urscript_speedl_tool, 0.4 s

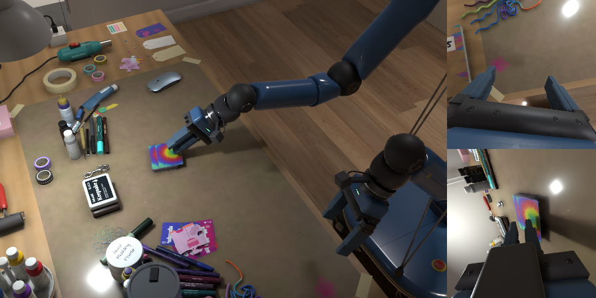R -145 900 911, -80 56 -20, 54 83 13, 16. L 227 845 594, -47 87 -18, -10 15 98, 94. Camera 944, -1 71 71, 100 1 0

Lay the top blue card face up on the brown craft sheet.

speedl(in_tool([0.002, 0.070, -0.037, 0.00, 0.00, 0.00]), a=5) # right
rq_move(211) # right
speedl(in_tool([0.000, 0.000, 0.000, 0.00, 0.00, 0.00]), a=5) # left
rq_move(0) # left
